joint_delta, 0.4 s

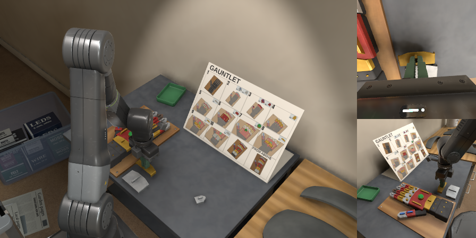R joints -36 35 116 0 29 33, 367 144 34, 0 0 -100, 5 -100 0, 5. Torso joints 446. Base. Camera -113 -556 1057, 49 53 -69, 73 -68 0

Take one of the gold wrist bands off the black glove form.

R507532506497462495515
